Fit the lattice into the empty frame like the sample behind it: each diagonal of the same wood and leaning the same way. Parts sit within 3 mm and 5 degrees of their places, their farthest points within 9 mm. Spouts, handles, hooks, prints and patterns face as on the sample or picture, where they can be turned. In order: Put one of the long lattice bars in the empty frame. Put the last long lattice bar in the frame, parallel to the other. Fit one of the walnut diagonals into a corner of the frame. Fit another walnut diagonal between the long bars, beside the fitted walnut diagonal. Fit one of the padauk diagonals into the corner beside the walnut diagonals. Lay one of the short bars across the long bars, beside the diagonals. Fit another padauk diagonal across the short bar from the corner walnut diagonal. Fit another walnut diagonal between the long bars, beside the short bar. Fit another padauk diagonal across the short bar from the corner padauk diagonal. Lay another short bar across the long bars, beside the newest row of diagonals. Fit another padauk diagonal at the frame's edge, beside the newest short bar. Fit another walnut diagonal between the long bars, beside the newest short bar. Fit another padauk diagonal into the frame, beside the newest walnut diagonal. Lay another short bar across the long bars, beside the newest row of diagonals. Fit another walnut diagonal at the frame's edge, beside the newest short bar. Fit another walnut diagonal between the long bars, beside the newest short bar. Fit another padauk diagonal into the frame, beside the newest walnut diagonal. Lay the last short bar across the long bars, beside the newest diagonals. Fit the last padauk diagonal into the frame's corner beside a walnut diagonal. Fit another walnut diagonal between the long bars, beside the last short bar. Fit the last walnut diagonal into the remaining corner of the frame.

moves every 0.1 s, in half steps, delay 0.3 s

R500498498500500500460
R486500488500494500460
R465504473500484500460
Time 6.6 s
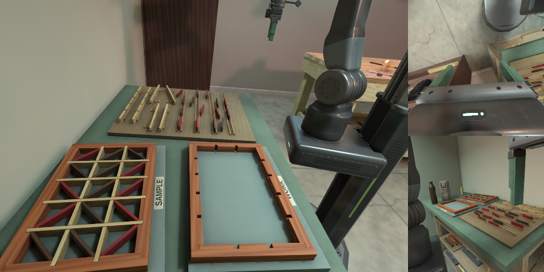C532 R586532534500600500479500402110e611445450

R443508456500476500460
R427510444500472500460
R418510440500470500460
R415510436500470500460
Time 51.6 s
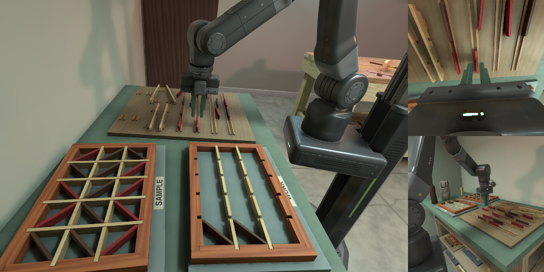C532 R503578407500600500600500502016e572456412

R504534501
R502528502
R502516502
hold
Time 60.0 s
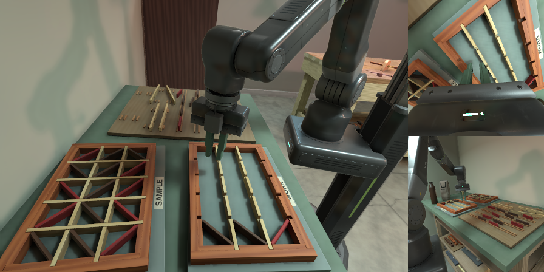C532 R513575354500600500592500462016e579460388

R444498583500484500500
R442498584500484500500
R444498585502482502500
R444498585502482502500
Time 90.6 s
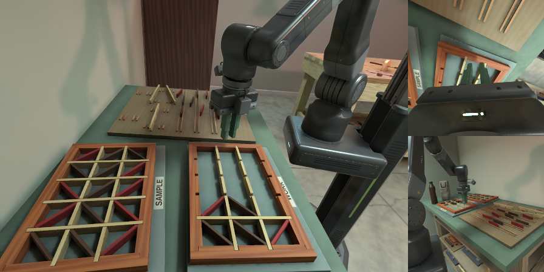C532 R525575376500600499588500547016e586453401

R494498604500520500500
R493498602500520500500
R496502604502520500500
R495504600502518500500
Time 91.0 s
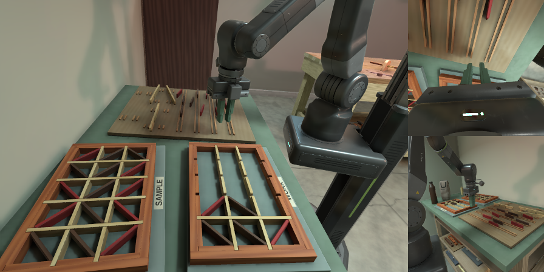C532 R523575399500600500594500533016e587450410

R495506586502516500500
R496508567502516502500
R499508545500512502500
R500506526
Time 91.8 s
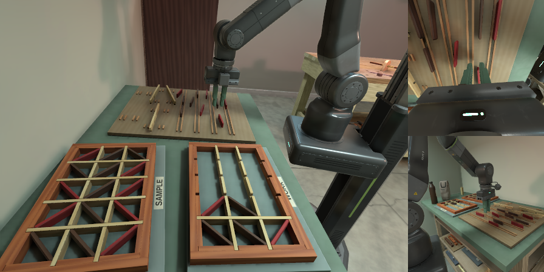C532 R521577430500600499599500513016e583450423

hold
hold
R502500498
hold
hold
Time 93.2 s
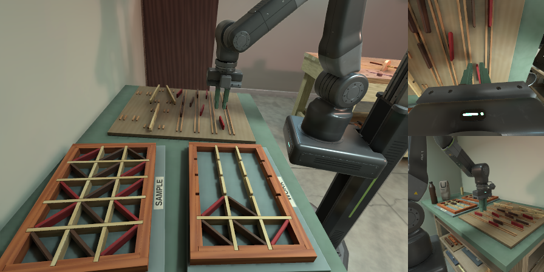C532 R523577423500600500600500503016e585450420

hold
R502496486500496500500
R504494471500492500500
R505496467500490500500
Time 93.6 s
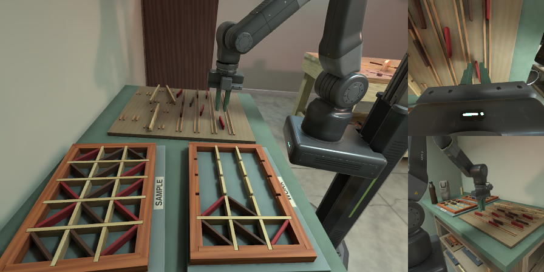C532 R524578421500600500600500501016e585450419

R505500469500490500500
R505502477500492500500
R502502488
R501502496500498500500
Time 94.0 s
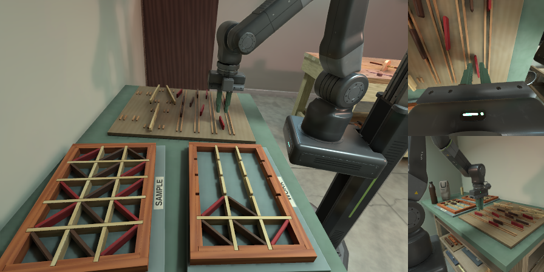C532 R524577416500600500600500506016e586449417

hold
hold
hold
R502514500500498500500
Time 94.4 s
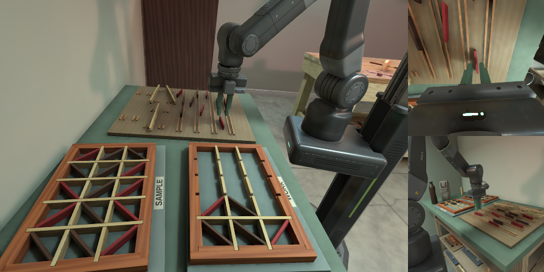C532 R524578413500600500600500510016e586450416

R502528498500494500500
R502534498
R502530498
R502516500
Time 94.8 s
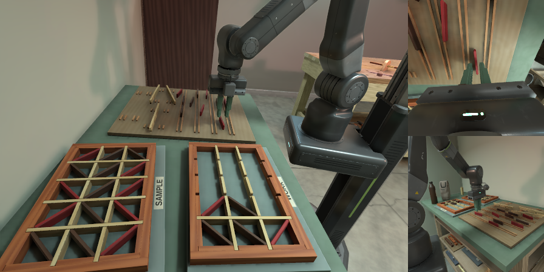C532 R525580412500600500599500511016e585450415

hold
hold
R502500502500500502484
hold
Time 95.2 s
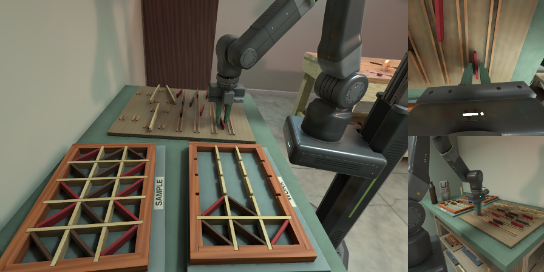C532 R525585412500600500599500513016e580452414

hold
hold
hold
hold
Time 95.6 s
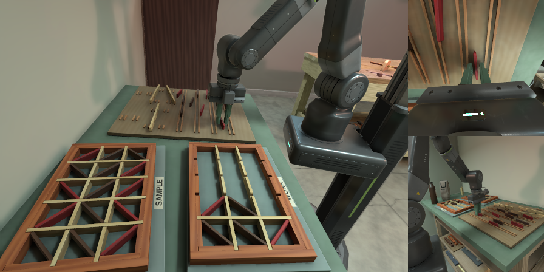C532 R525585412500600500599500513015e580452414

R500486500
R500466500
R506454487500496500500
R512458462500490498500
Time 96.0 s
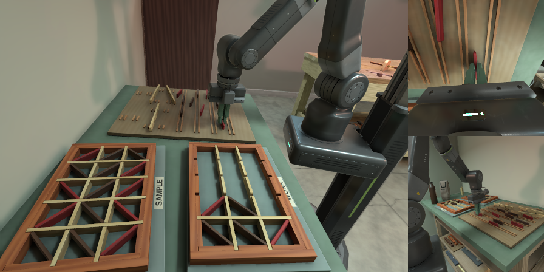C532 R525585412500600500599500513005e580452414

R516468431500484500500
R518480408500480500500
R521488398498480500500
R522496395498480498500
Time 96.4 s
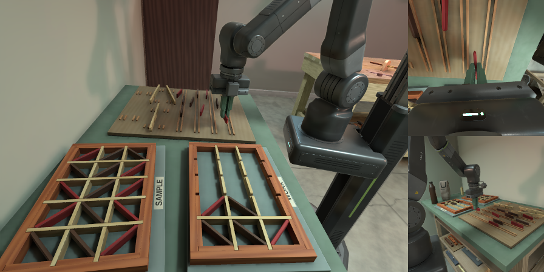C532 R526576406500600501598500518005e587449414

R524498395498480498500
R522500395498480500500
R522500395498480500500
R522500395500480500500
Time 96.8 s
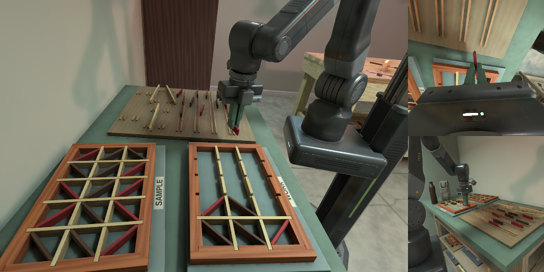C532 R530574383500600501594500533005e591449407

R522500395500478500500
R522500395498480498500
R522500395498480498500
R522502395498480500500
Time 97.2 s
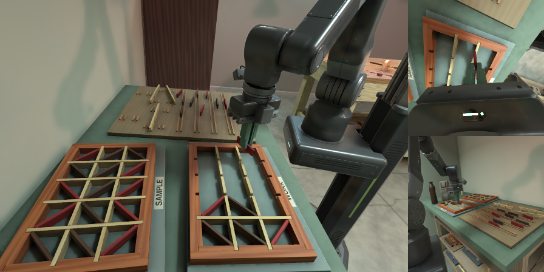C532 R535574360500600501588500547005e592452397

R520506406498480500500
R517510425498482500500
R512510446498486500500
R507510467500492500500
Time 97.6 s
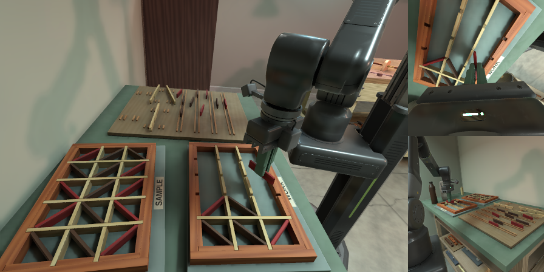C532 R540575336500600501580500560005e593456386

R504508483
R501502496
R502498502498500500500
hold
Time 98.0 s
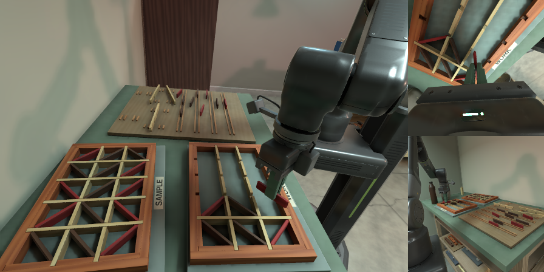C532 R542577325500600501574500567005e592460378

hold
hold
hold
R498498502
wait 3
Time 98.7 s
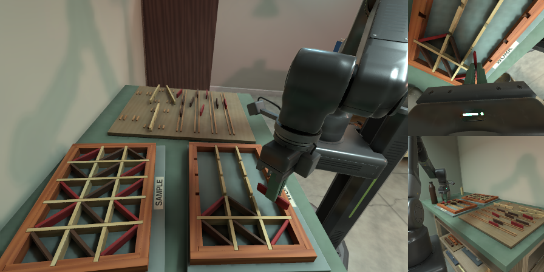C532 R542577325500600500574500567005e592460377

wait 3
R502518502
R502536502
R504538499
R504528497500498500500
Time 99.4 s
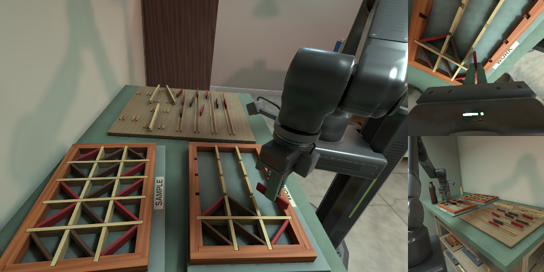C532 R542578325500600500574500567005e592460377

R504514497500496500500
R502504498500492500500
R499500496500486500500
R497502496500482500500
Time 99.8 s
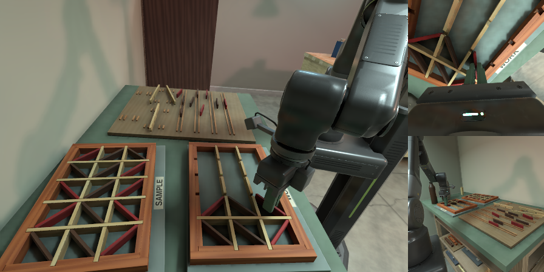C532 R543585324500600500573500568005e590463373

hold
R500504500
hold
hold
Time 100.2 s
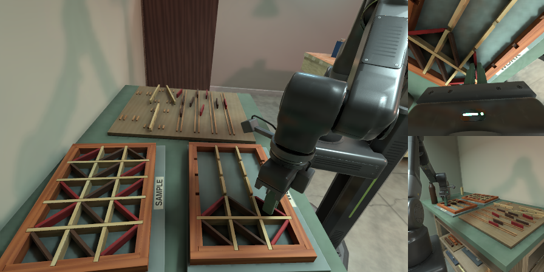C532 R542585324500600500566500575005e590464373

R500502502
R500500502500500500511
hold
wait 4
R500494502
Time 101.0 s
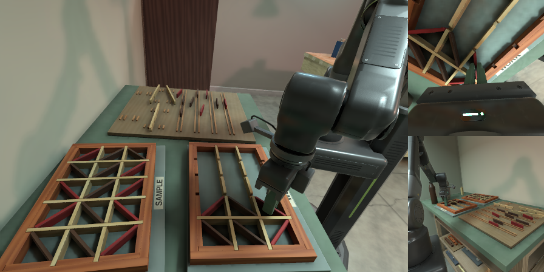C532 R542585324500600500566500575011e590464373

R500476502
R499458504
R483456523500508500500
R464466542500516500500
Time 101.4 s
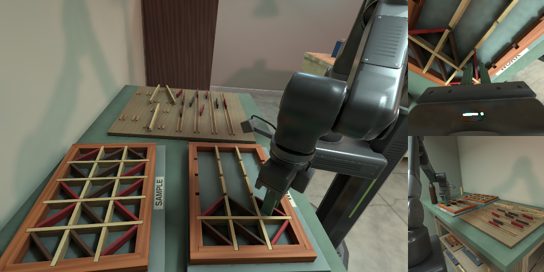C532 R542585324500600501566499575016e590464373

R445478561500518500500
R435488575500520500500
R430492582500522500500
R430496582500522500500
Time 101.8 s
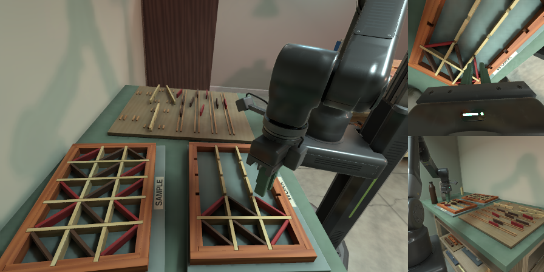C532 R535576332500600500573500569016e589460380

R429498580500522500500
R431500579500522502500
R431500579500522502500
R431498579500522500500
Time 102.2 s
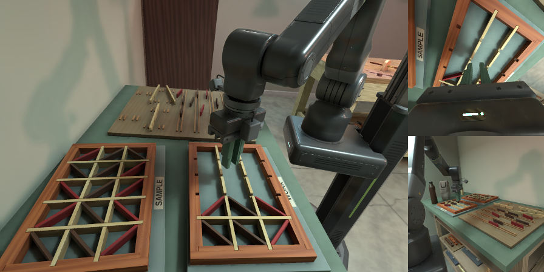C532 R521575347501600500582500557016e583459386

R429498580500522500500
R429498580502522502500
R431500579502522502500
R431498579500522500500
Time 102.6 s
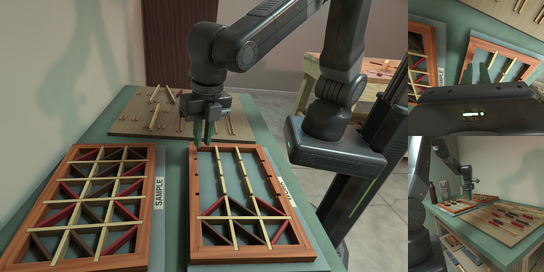C532 R505575365501600499591500542016e575460393

R431498579500522500500
R431498579500520502500
R431500579500520502500
R435502579500522500500
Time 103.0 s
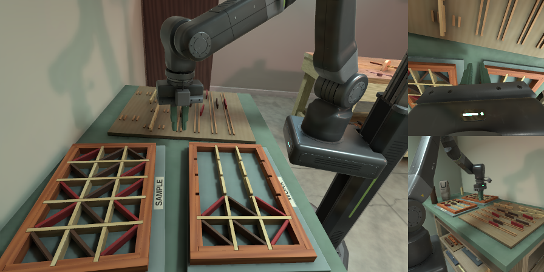C532 R489575382501600500596499527016e565464399

R446506567500522500500
R457508551500518502500
R471506533502510502500
R483506521502506502500
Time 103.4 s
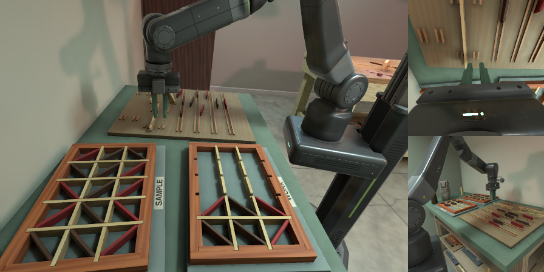C532 R474576399501600500599499510016e555469406

R495502509
R501500504
R502498502
hold
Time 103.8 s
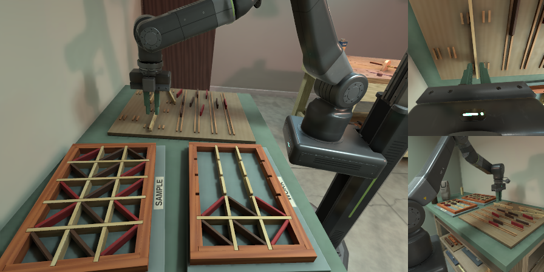C532 R468578406500600500600500503016e549473409

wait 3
R504498499
hold
hold
R502498502
hold
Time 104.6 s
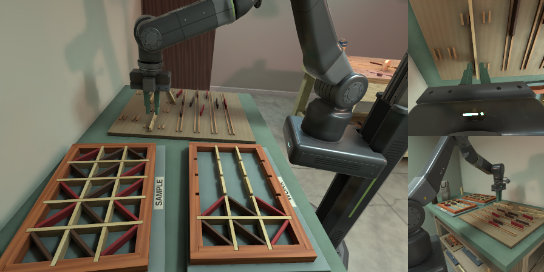C532 R468578405500600501600500503016e549473409

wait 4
R502514536
R500528567
R499534557
R502528526
R503514508500500500500
R503504504
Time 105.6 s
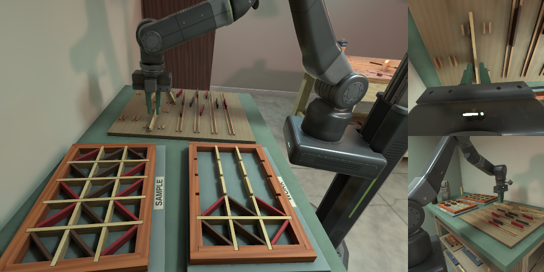C532 R468581413500600501600500503016e548474413

hold
R502498502500500500484
hold
hold
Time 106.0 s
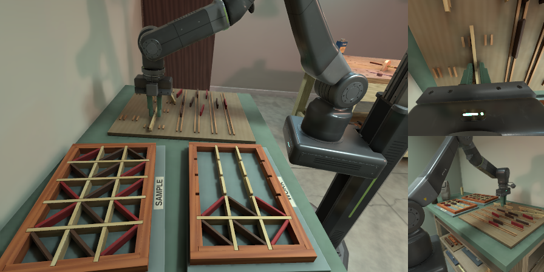C532 R468585416500600500600500503016e546476414

hold
hold
hold
hold
hold
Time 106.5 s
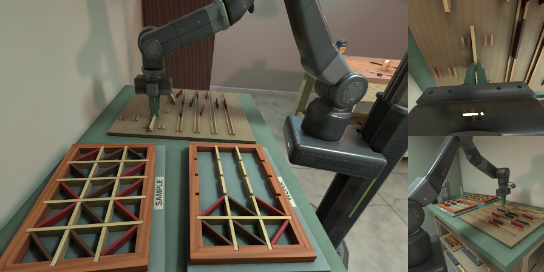C532 R468585416500600500600500503005e546476414

R502476500
R504456497500502500500
R515452481500512500500
R529462463500524500500
R542474445502532498500
R552484433502536498500
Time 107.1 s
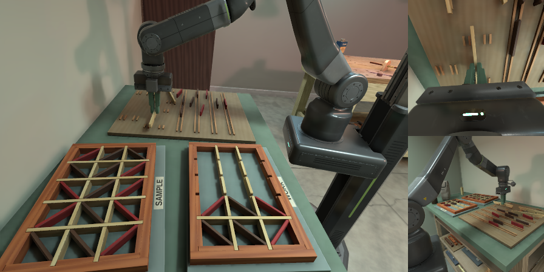C532 R468580416500600500600500502005e548474414

R556490427502536498500
R556494427502536498500
R556498427502538498500
R556498429502538498500
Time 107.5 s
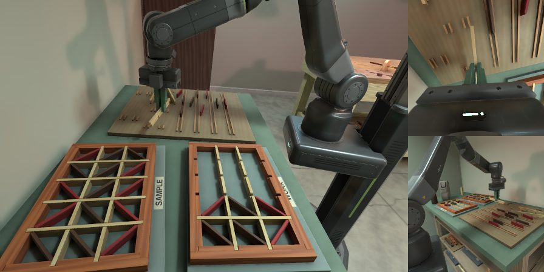C532 R476575404501600501598499479005e555468409

R556498429502536498500
R556498429502536498500
R556498427500538498500
R556498427500538498500
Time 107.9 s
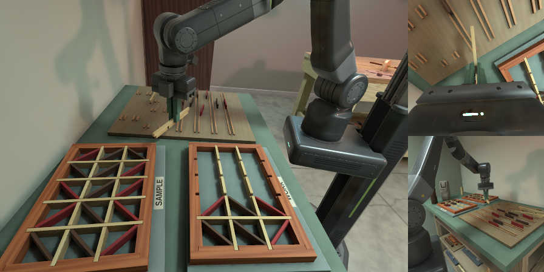C532 R488574388503600503588499453005e563464402

R556498429502536498500
R556498429502536498500
R556498429502538498500
R556498429502538498500
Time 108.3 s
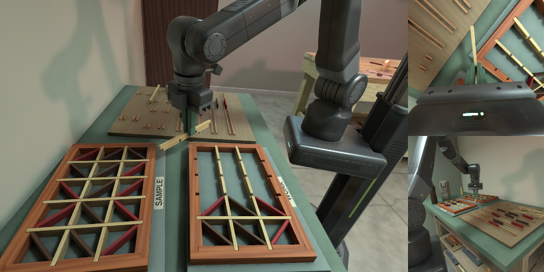C532 R500574371505600503571498430005e569463395

R556498427500536498500
R556500427500536498500
R554500427502536498500
R552502429502536498500
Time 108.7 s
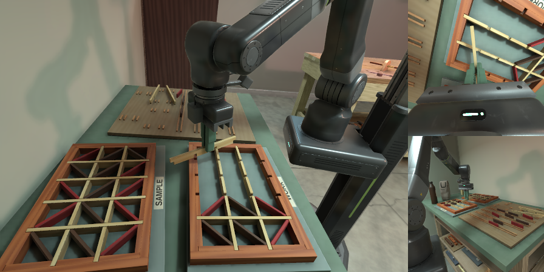C532 R512574355507600503548499413005e575462389

R545506440500534498500
R537508454500530498500
R524508470500522498500
R514506484500512500500
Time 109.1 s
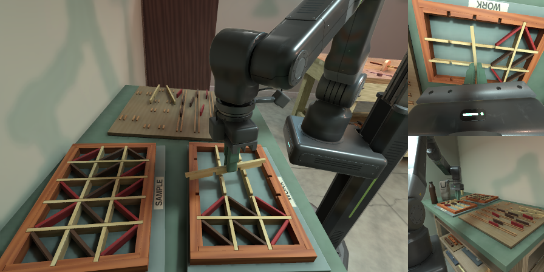C532 R524574339509600502523500403005e580463382

R507502493
hold
hold
hold
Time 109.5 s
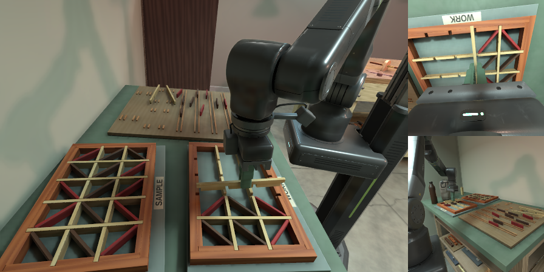C532 R530576331510599501506500400005e582464378

hold
hold
R501500504
hold
R500498502
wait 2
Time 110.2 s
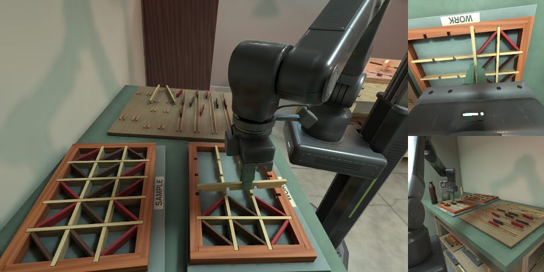C532 R530577331510599501506500400005e582464378

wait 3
R500510502
R500520500
R502516500
R502510500
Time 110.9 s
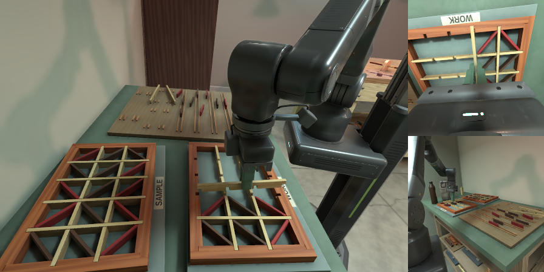C532 R530577331510599501506500400005e582464378

R502508502
R500510502
R498508502
R494508501
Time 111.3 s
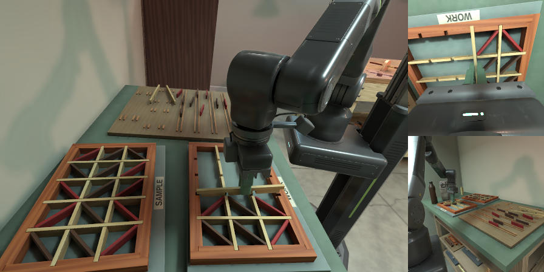C532 R530580330510599501506500400005e581465376

R496508501501500504500
R498510502499500508500
R500514502499500508500
R502514502499500508500
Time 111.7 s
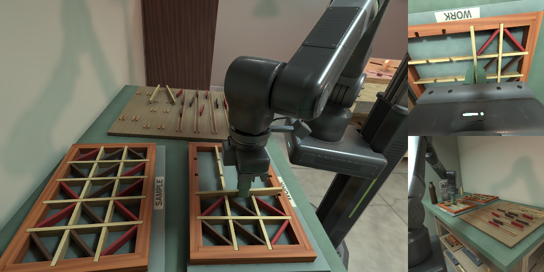C532 R529582330510600501506500400005e580466376

R502516502499500508500
R504518501499500506500
R504514501
hold
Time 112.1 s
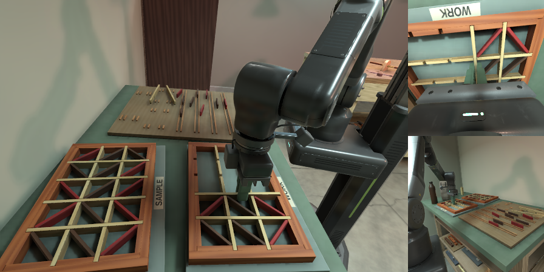C532 R529585330502600500506500400005e582466375

hold
R502508502500500500500
R500502502500500500511
R500500502
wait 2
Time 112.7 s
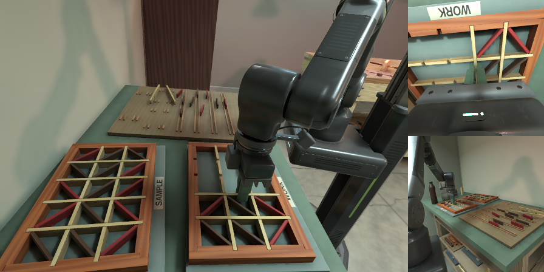C532 R529585330500600500506500400005e583465375

hold
hold
R503494504
R502476502
R501458506500498500500
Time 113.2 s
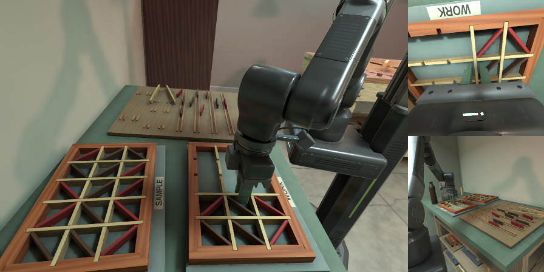C532 R529585330500600500506500400016e583465375

R496458527500488500500
R490466552500476500500
R484478577500470500500
R480486594500466500500
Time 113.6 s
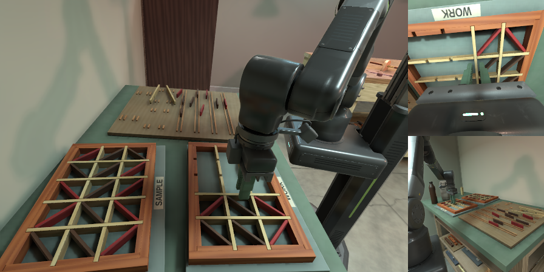C532 R529581331500600500507500400016e584463377

R481492602500464500500
R481496602500464502500
R481498600500464502500
R481498600502464500500
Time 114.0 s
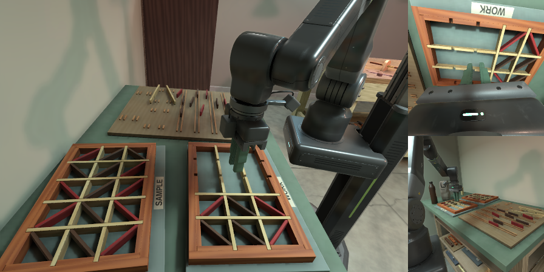C532 R525575346500600500528500404016e585458387

R481500600502464500500
R481500600500464500500
R481500600500464500500
R481498600502464502500
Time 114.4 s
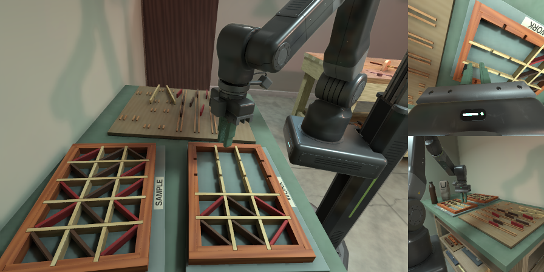C532 R521575369500600500553500415016e584454398

R481498600502464502500
R481498602500466500500
R481500600500466500500
R481500600502464500500
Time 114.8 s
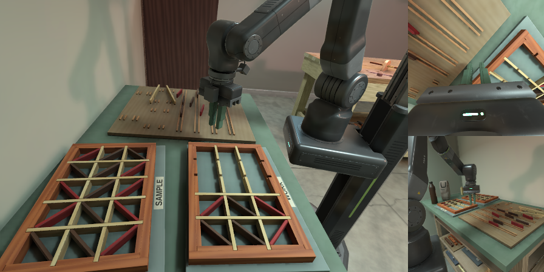C532 R516575390500600500574500433016e582453407

R481500600502464500500
R481502598500464502500
R484506583500466502500
R490508564502470500500
